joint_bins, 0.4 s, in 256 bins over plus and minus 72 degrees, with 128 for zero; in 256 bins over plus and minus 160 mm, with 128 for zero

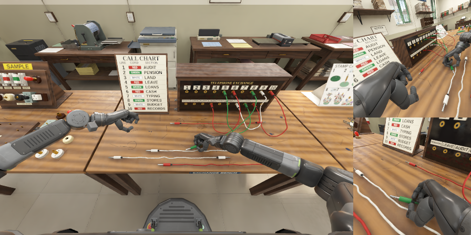R joints 40 52 -69 106 53 -32 47, 419 -111 -1, -15 49 -86, 96 28 0, 4, tips 17 33 107, 18 61 108, 6 43 74, -10 40 66, -22 39 60. L joints 45 69 -57 106 116 -32 -25, 453 207 149, 1 -52 -85, -76 55 -35, 7, tips 18 -31 106, 18 -63 108, 6 -43 74, -10 -40 66, -22 -39 59. Torso joints 319. Base. Head 0 46. Camera 83 1 610, 68 0 -73, 0 -100 0

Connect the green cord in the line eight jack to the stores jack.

128 127 128 127 128 129 127 9 128 129 128 128 127 128 128 128 128 128 128 128 128 128 128 128 128 128 128 128 128 128 19 128 128 128 128 128 128 128 128 128 128 128 128 128 128 128 128 128 128 128 128 128
